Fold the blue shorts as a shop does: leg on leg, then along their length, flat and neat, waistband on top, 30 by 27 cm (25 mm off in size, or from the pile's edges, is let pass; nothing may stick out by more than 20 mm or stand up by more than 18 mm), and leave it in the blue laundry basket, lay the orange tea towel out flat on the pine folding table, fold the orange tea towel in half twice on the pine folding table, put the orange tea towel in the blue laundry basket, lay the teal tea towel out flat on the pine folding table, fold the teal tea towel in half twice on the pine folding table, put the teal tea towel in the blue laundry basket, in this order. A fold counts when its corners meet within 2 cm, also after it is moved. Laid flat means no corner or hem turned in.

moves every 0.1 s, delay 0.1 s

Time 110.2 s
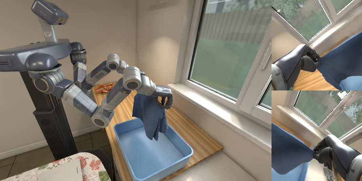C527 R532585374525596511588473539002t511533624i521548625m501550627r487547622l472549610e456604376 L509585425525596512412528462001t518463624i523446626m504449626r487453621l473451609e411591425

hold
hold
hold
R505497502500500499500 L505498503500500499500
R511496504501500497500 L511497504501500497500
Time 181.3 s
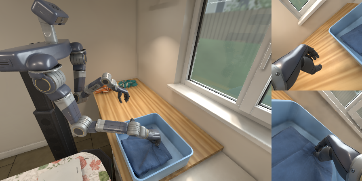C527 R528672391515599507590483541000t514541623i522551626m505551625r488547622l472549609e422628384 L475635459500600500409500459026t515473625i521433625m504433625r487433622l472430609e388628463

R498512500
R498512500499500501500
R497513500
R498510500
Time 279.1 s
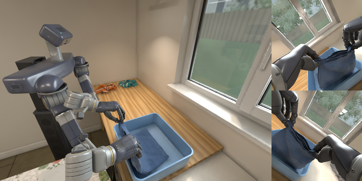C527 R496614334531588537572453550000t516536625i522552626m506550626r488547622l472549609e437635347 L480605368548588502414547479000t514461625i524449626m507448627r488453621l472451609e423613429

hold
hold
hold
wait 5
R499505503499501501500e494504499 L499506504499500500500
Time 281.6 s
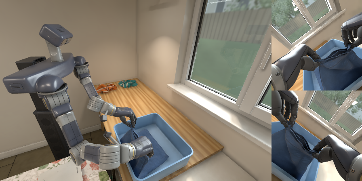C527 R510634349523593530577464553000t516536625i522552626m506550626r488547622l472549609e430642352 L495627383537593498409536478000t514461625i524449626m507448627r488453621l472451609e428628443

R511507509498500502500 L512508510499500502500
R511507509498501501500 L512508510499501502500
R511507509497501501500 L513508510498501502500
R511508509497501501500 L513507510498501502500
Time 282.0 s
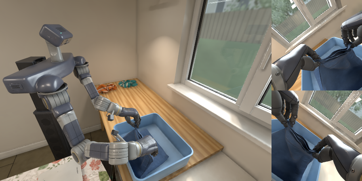C527 R516638352520594527578468553000t516535625i522552626m506550625r488547622l472549609e432642353 L501631387534594496408532478000t514461625i524449625m507448627r488453621l472451609e429630446

R511508509498501501500 L512508510499501503500
R511507508498501502500 L513508510499500503500
R511507508498501502500 L513508509498500502500
R511507508498501501500 L512508509498501502500
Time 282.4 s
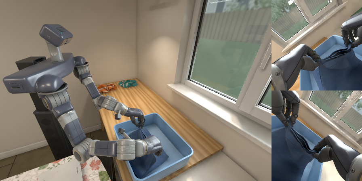C527 R521642355517596524580472553000t516535625i522552626m506550625r488547622l472549609e435641354 L508635390530595494407528478000t514461625i524449625m507448627r488453621l472451609e431630448

R511508508497501501500 L512509509499501502500
R510508508497500501500 L512509510499501502500
R510508508498500501500 L512509509498501502500
R510508508498501502500 L512510509498500502500
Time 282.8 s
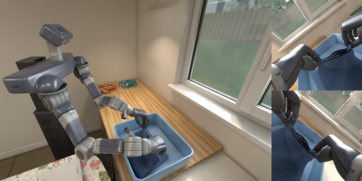C527 R526646358515597521581476554000t516535625i522552626m506550625r488547622l472549609e437640355 L513640394526596492405524479000t514461625i524449626m507448627r488453621l472451609e433631451

R510509508498501502500 L511509509499500502500
R510509507498500502500 L511509508499501503500
R510509507498500502500 L511510508499501503500
R510509507497501502500 L511510508499500502500
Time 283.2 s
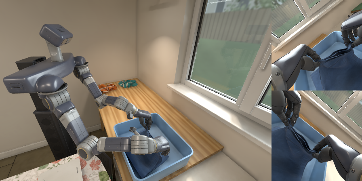C527 R531651361512598518582480554000t516535625i522552626m506550625r488547622l472549609e440638356 L519645397522597491404520479000t514461625i524449626m507448627r488453621l472451609e434630452

R509509507497501502500 L511511509499500502500
R509509508 L511511509498500502500
R510510507498501502500 L511511508498501503500
R509510507498501502500 L511511508499501503500
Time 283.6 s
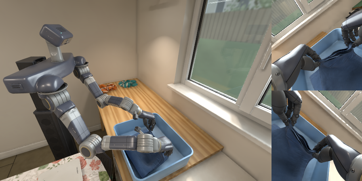C527 R536655364509599515583485554000t516535625i522552626m506550625r488547622l472549609e442637357 L524650400518598489403515479000t514461625i524449626m507448627r488453621l472451609e436630454

R509510507498500502500 L511511508499500502500
R509510506498500502500 L510512507499500502500
R509509506498501501500 L509511507499500502500
R504505504498501501500 L505506505499500502500
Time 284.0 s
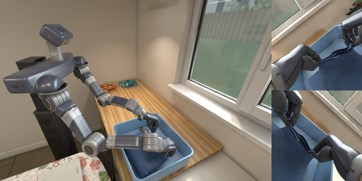C527 R541660366505599512584489553000t516535625i522552626m506549625r488547622l472549609e445635358 L529656402514598487403511479000t514461625i524449626m507448627r488453621l472451609e438628455

L501501503
R499499501
hold
hold
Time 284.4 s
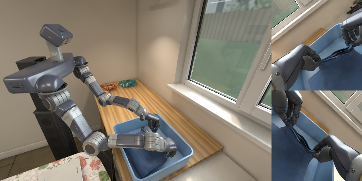C527 R541661366505599511584490553000t516535625i522552626m506549625r488547622l472549609e446634359 L530656403513598487403510479000t514461625i524449626m507448627r488453621l472451609e439628455

R501502502 L502504503
R504506504499500501500 L505508504
R505508504 L507510505500500501500
R505508504499500501500 L507510505499501502500
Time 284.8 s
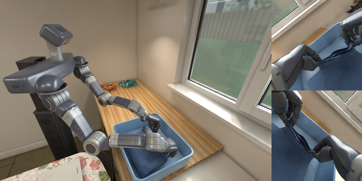C527 R543663367504599511584491553000t516535625i522552626m506549625r488547622l472549609e447634359 L532659404513598487403510479000t514461625i524449625m507448627r488453621l472451609e439628455

R505508504499500501500 L506510505
R504507503 L505510505500500501500
R504507503499500501500 L505510504
R504508503 L505510504499500501500
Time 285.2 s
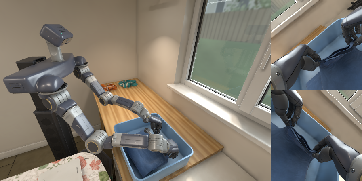C527 R545667368502600510584493554000t516535625i522552626m506549625r488547622l472549609e449632360 L535665405510599487402507480000t514461625i524449625m507448627r488453621l472451609e441625455

R504508503 L504510504
R503508503499500500500 L504511504
R503508503 L504512504500500501500
R503507503 L503511503
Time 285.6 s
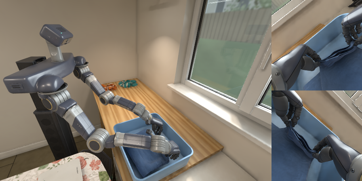C527 R548671369501600509584494554000t516535625i522552626m506549625r488547622l472549609e451630361 L538670406508599486402505480000t514461625i524449625m507448627r488453621l472451609e443623455

R501504502500500501500 L501506502
hold
hold
hold
hold
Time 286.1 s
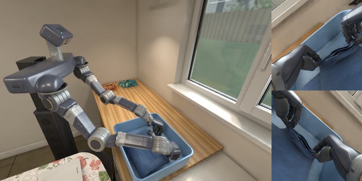C527 R548673370500600509584495554000t516535625i522552626m506549625r488547622l472549609e452630361 L538672407508599486402505480000t514461625i524449625m507448627r488453621l472451609e443623455

hold
L499500502
R500500501
L499500501
hold
R498499500 L499499501
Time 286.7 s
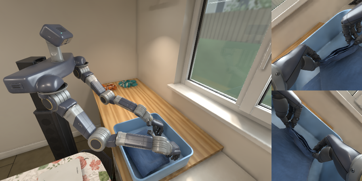C527 R548673370500600509584495554000t516535625i522552626m506549625r488547622l472549609e452629361 L539672407508599486402505480000t514461625i524449625m507448627r488453621l472451609e444623455

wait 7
R499499501
hold
hold
R501499502 L500499502
R502499502t501523490i497487494m498496497r499505500l499505501 L502499503t504478490i496509495m498508495r499495501l499495501
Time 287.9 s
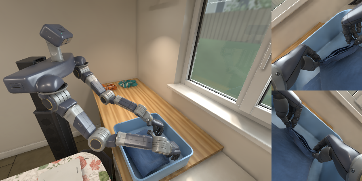C527 R548673370500600509584495554000t516535625i522552626m506549625r488547622l472549609e452629361 L539672407508599486402505480000t514461625i524449625m507448627r488453621l472451609e444623455

Rt500505497i499503499m498509499r499512500l498512501 Lt502497497i498495499m498494498r500490500l498485501
Rt499491500i499510499m498517500r499523502l499518501 Lt502513500i498484500m498482501r499481500l499477501
Rt499487501i500515500r500516500l501518499 Lt502516501i499485500m499486499r500486500l500485500
Rt499485501i500516499m500513501r501507499 Lt502518501i499485500m500488499r501492499l501494499
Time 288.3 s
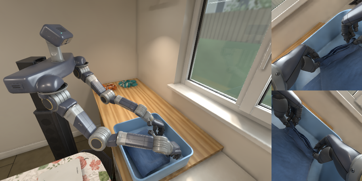C527 R549673370500600509584495554018t516530624i521562626m504564625r487566623l471566610e453629362 L540672407508599486402505480019t515469624i521436625m504434627r487437622l471431611e444622455

Rt499489500i500509499m500506500r501504498 Lt500508500i499494500m500496498r501493500l502497499
Rt500497500i500502500 Lt500502500i500498500m500499499l501497499
Rt500501500r500503500 Lt500498500i500501500
Rt500503500
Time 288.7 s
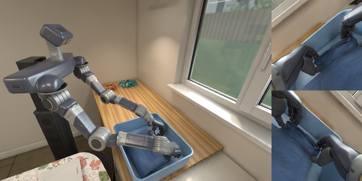C527 R549673370500600509584495554033t515522624i521570626m504569625r488570621l472571609e453629362 L540672407508599486402505480032t515477624i521430625m504431625r488431622l472429609e444622455

Ri500499500 Lt500499500
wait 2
R503496503501500498500 L503496503500500498500
R508492505502500497500 L507493505501500497500
R509490506502500497500 L508491506501500496500
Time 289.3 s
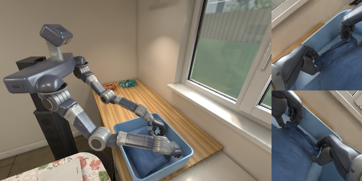C527 R550673370501600509584494554031t515524624i521570626m504570625r487570622l472571609e453628362 L540672407509599486402506480031t515476624i521430625m504431625r488430622l472428609e444622455

R507489505502500496500 L507489506501500496500
R505487504502500496500 L505488505501500496500
R504486504502500497500 L504486504501500496500
R503486503502500497500 L503486504500500496500
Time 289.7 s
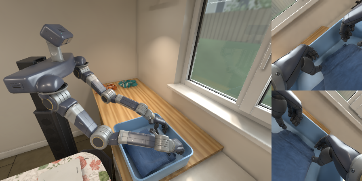C527 R554667372507599513584487553031t515524624i521569626m504570625r487570622l472571609e455626362 L545667409515598488403513480030t515476624i521430625m504432625r488430622l472428609e445621456

R501486502502500497500 L502486503500500496500m500498501
R500486501501500497500 L499487502
R499486501501500498500 L498485501501500498500
R498485501502500498500 L499485501501500497500
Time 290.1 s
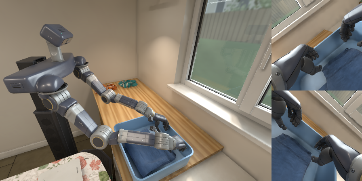C527 R556662373511598515583483553031t515524624i521569626m504570625r487570622l472571609e455626362 L546662410520597488403517480031t515476624i521430625m504430625r488430622l472428609e445622457

R499484500502500498500 L499485501500500497500
R498485500501500498500 L498485501500500498500
R498485501501500498500 L498486501501500498500
R498491501 L498490501
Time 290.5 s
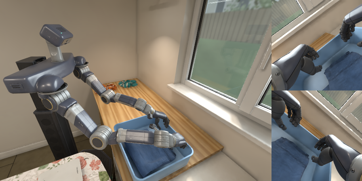C527 R556655373514597517582479553031t515524624i521569626m504570625r487570622l472571609e454627362 L546655410524597489404521480031t515476624i521430625m504430626r488430622l472428609e445623457

R499496501 L499496501500500499500
hold
hold
R491499497498502501500t500504500i500495500m500496500r500496500l500496500 L484499501501497503500t500496500i500504500m500505500r500504500l500504500
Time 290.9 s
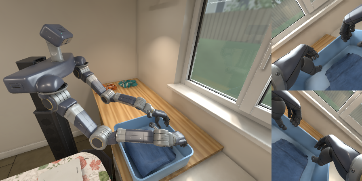C527 R556654373515597518582478553031t515524624i521569626m504570625r487570622l472571609e454626361 L546653410525596489405523480031t515476624i521430625m504430626r488430622l472428609e445623457

R482499491496503503500i500494500r500495500l500495500e490508492 L469499501502494506500t500495500m500506500r500505500l500505500
R477499489495503505500t500504500i500494500m500495500r500495500l500495500 L464499499502494507500i500505500m500506499r500505500l500505500
R477499488495504505500t500504500i500494499m500495500r500495500l500495500 L464499498502494508500t500496500i500505500m500506499r500505500l500505500
R478501488495504505500t500504500i500494500m500495500r500495500l500495500 L465500498502494508500t500496500i500505500m500506500r500505500l500505500
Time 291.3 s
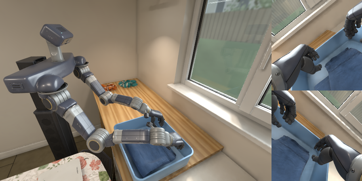C527 R550654369511599513585484551023t515528624i521564626m504566625r487565622l472567609e450630359 L536653410519598493405516475022t515472624i521434625m504436626r488435622l472433609e441626457

R478502489495503505500t500504500i500494500m500495500r500495500l500495500 L466500498501494508500i500505500r500505500l500505500
R476502488496502504500t500504500m500495500r500495500l500495500 L466501497501495507500t500496500i500505500m500504500r500505500l501505500
R475501488497502504500t500504500m500495500r500496500 L465502496501496506500t499496500i500505500m500503500
R474502487497502504500t500504500m500497500 L465503495500497505500t499496500
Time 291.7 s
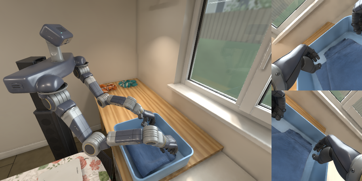C527 R540655364505600506588493547012t515532624i521557626m504559625r487559622l472561609e445634357 L521654409508600496406507467012t516468624i521440625m504442625r488441622l472439609e436630454

R474503488497502504500t500501500i500499500m499500500 L466504495500497505500t500499500i500501500l500501500
R473504487497502504500t500504499i500497499m500499500 L466505495500497506500t501494498i500504499m500502499
R472504487496502504500t500502500i500499500 L467505494500497506500t500498500i500501500m500501500
R471505487496502504500t500503499i500499499 L467507492500497506500t500495498i500503499m500501499
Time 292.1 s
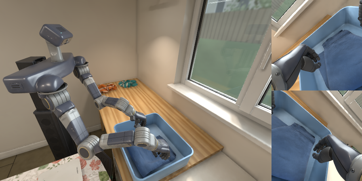C527 R526657357498600500590501544005t515536624i521555625m504557625r487557622l472559609e437640356 L504656407499600497408498461003t515462624i521445625m504444625r488443622l473441609e430635453

R473505488497502504500t500506498i500497499m500498499 L469506492500497505500t500493498i500503499m500502499
R483502492t500500501i500501500m500501500 L481504496t500501501i500498500m500499500
R494500498m500501500
L499499501500500501500
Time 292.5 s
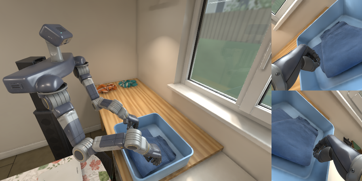C527 R517658352494600497591506541001t515539624i521554625m504556625r487557622l472559609e433643356 L493659404494600497409494458000t515460623i521445625m504445625r488443622l473441609e427636452

Rt500499500
L499499501
R498499501 L498500500
R494502498499500501500 L493503498500500501500
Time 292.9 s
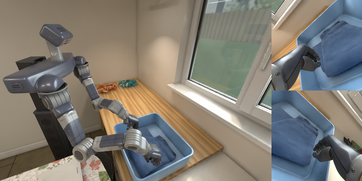C527 R517659352494600497591507541004t515537624i521556625m504556625r487557622l472559609e433643356 L493659404493600497409493458004t515462625i521443625m504444625r488443622l473441609e427636452

R490506496499500503500 L487506495499500502500
R489508496499500503500 L485508494498500503500
R489509496498500503500 L487509495498500503500
R491510496498500503500 L489511496499500503500
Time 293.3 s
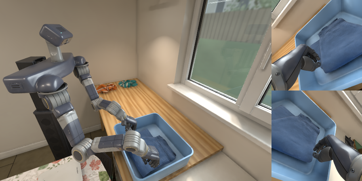C527 R513662351490599496590511541004t515537624i521556625m504556625r487557622l472559609e430644356 L488662402490599496410489459004t515462625i521443625m504444625r488443622l473441609e424637451

R492511497499500503500 L490511496499500502500
R493512498499500502500 L490512497499500502500
R494513499499500502500 L491514498499500502500
R495514499499500502500 L493515498499500502500
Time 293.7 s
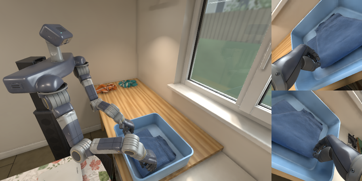C527 R510667349486599494590515541004t515537624i521556625m504556625r487557622l472559609e428645357 L484667400486599494410485459004t515462625i521443625m504444625r488443622l473441609e422639452

R496515500499500502500 L494515498499500502500
R498509500 L496509499499500501500
hold
R499499501
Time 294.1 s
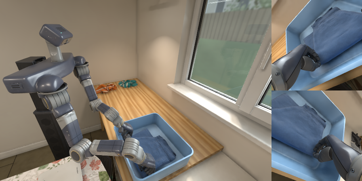C527 R509672348484598493589518541004t515537624i521556625m504556625r487557622l472559609e427646358 L482672399484598493411483459004t515462625i521443625m504444625r488443622l473441609e421640452

hold
R499500501 L499500501
R498506500 L498507501
R497513500 L497513500
R496515500 L496516500
